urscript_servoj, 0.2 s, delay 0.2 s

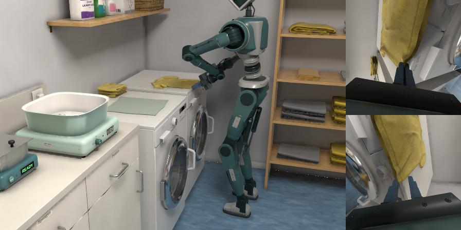R joints 29 53 -87 129 -27 -70 4, 378 -153 38, 83 12 -54, 54 2 84, 27. L joints 69 3 -134 110 12 -107 51, 372 53 12, 85 16 -50, -50 -7 -87, 3. Torso joints 478. Base. Camera -646 2468 703, 42 -85 -32, -90 -44 0
servoj([0.5035, 0.9219, -1.5176, 2.2461, -0.4712, -1.2132, 0.0631]) # right
rq_move(193) # right
servoj([1.2066, 0.0523, -2.3472, 1.9185, 0.2017, -1.8724, 0.8969]) # left
rq_move(249) # left
set_torso([0.478])
set_base([0.000, 0.000, 0.0000])

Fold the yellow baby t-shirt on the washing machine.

servoj([0.5816, 0.8995, -1.3722, 2.3404, -0.1047, -1.3273, 0.0857]) # right
rq_move(179) # right
servoj([1.2070, 0.0524, -2.3468, 1.9189, 0.2028, -1.8714, 0.8959]) # left
rq_move(255) # left
